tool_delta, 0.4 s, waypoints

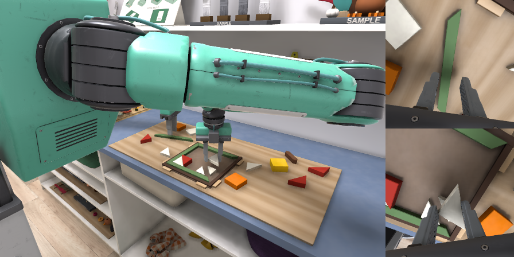R 59 420 696, -1 100 0, 100 1 -5, 35. L -101 434 955, 0 100 0, -37 0 -93, 32. Base. Camera 484, -1 41 91, 100 2 0

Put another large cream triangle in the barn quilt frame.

R563445508500500487491 L493494504500500495500 B500500500
